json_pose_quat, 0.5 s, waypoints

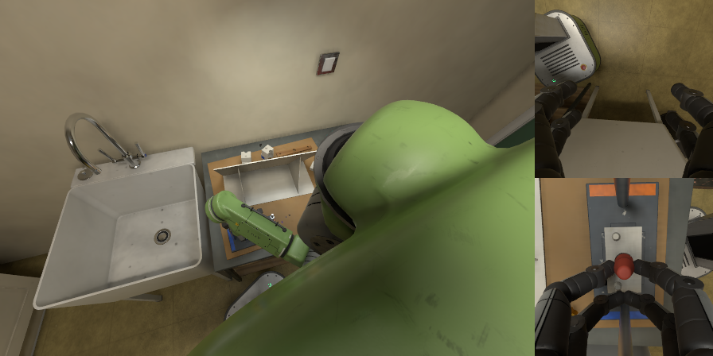R 314 -159 81, -9 -19 -98, -91 41 1, 15, tips 18 -15 147, 18 16 147, -18 5 142, -18 -5 142. L 143 435 163, 0 0 -100, 42 91 0, 101, tips 18 58 147, 18 -58 147, -18 -58 147, -18 59 147. Base. Camera 82 -47 839, 39 -37 -84, -68 -73 0
{"right": {"position": [0.314, -0.159, 0.081], "rotation": [0.088, 0.539, -0.836, 0.054], "gripper": 0.015, "thumb": [0.018, -0.015, 0.147], "index": [0.018, 0.016, 0.147], "middle": [-0.018, 0.005, 0.142], "ring": [-0.018, -0.005, 0.142]}, "left": {"position": [0.143, 0.435, 0.163], "rotation": [0.000, -0.213, -0.977, 0.001], "gripper": 0.101, "thumb": [0.018, 0.058, 0.147], "index": [0.018, -0.058, 0.147], "middle": [-0.018, -0.058, 0.147], "ring": [-0.018, 0.059, 0.147]}, "base": [0.000, 0.000, 0.000]}

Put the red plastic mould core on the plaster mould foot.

{"right": {"position": [0.313, -0.160, 0.072], "rotation": [0.093, 0.539, -0.836, 0.055], "gripper": 0.000, "thumb": [0.018, 0.006, 0.136], "index": [0.018, -0.015, 0.132], "middle": [-0.018, -0.013, 0.133], "ring": [-0.018, 0.013, 0.132]}, "left": {"position": [0.144, 0.435, 0.163], "index": [0.018, -0.059, 0.147], "ring": [-0.018, 0.058, 0.147]}}
